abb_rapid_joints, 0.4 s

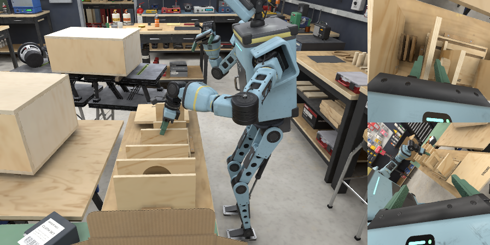R joints 33 32 31 139 111 -102 -162, 293 -243 1215, 28 88 -38, 78 -44 -45, 110. L joints 72 63 -66 108 -117 77 46, 493 351 976, 34 1 -94, 4 -100 0, 30. Torso joints 503. Base. Camera 399 1465 1606, 0 -88 -47, -100 0 0
T_ROB_R: MoveAbsJ [33.0,31.6,30.6,138.7,110.9,-102.2,-161.5], vmax, fine, tool0;
T_ROB_R: g_MoveTo 110.0;
T_ROB_L: MoveAbsJ [71.6,62.8,-65.9,108.5,-117.3,77.5,46.1], vmax, fine, tool0;
T_ROB_L: g_MoveTo 29.9;
Set_torso [503.2];
Set_base [0.0,0.0,0.0];

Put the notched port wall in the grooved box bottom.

T_ROB_R: MoveAbsJ [33.0,31.6,30.5,138.7,110.8,-102.1,-161.5], vmax, fine, tool0;
T_ROB_L: MoveAbsJ [77.7,66.1,-60.9,106.1,-109.3,84.1,38.7], vmax, fine, tool0;
Set_base [-0.1,0.2,0.0];
